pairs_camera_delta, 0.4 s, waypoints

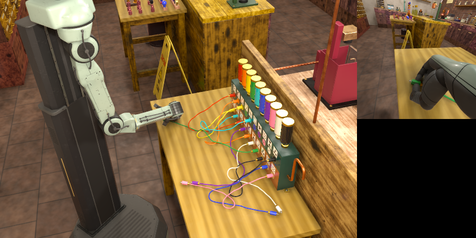R -67 15 2173, -35 62 70, 38 -59 72, 1, tips 23 40 127, 25 68 130, 8 53 83, -13 49 74. Base. Camera 1331, -6 -79 -61

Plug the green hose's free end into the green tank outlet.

position x=+1 y=-7 z=-9 rotation rx=+0.0 ry=+0.4 rz=+0.3 grip=-1 thumb thumb_x=+2 thumb_y=+18 thumb_z=-9 index index_x=+3 index_y=-17 index_z=-10 middle middle_x=+0 middle_y=+0 middle_z=-5 ring ring_x=+0 ring_y=+1 ring_z=-4 | base forward=+0 left=+0 turn_left=+0.0
